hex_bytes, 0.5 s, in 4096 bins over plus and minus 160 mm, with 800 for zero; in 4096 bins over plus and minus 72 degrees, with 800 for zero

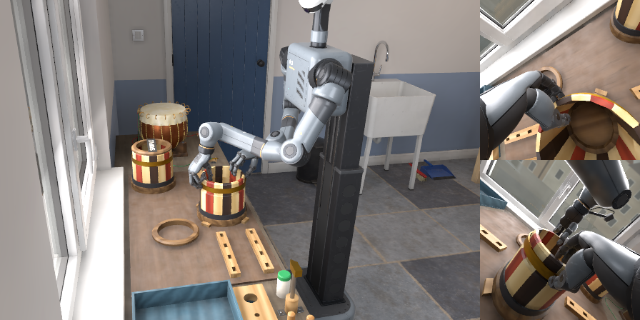R 24 794 1689, -42 89 -18, -81 -46 -35, 41, tips 17 15 123, 26 73 125, 6 73 125, -13 40 67. L -120 800 1621, 36 92 17, 83 -40 38, 33, tips 17 -21 123, 26 -71 125, 6 -71 124, -13 -40 66. Base. Camera 980, 1 40 92, 100 -3 0

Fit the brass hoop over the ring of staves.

7FF7DB829800800800C308028407FB8008008008008008008008008007FE7F8826800800800CB880080080080A7F48018007F3802800800800800800800
